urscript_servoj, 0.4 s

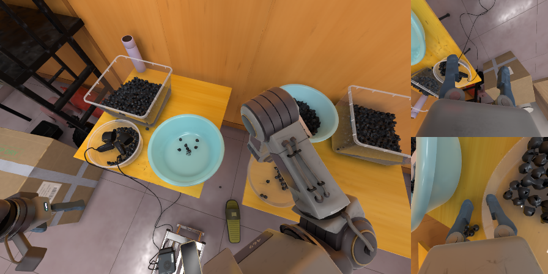R joints 117 -2 -14 132 28 16 -57, 242 -428 29, 1 -66 -75, -87 36 -33, 24. L joints 154 33 37 102 72 -47 -39, 370 270 264, 0 0 -100, 0 100 0, 72. Torso joints 145. Base. Head -32 66. Camera 211 -31 665, 35 -21 -91, -52 -85 0
servoj([2.0410, -0.0404, -0.2501, 2.3022, 0.4971, 0.2846, -1.0017]) # right
rq_move(169) # right
servoj([2.6908, 0.5732, 0.6427, 1.7771, 1.2586, -0.8171, -0.6740]) # left
rq_move(0) # left
set_torso([0.145])
set_base([0.000, 0.000, 0.0000])
set_head([-0.5506, 1.1486])

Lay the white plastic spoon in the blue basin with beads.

servoj([2.0426, 0.0054, -0.3002, 2.2514, 0.4665, 0.2808, -1.0820]) # right
servoj([2.6908, 0.5724, 0.6424, 1.7764, 1.2590, -0.8174, -0.6745]) # left
set_base([0.000, 0.000, -0.0004])
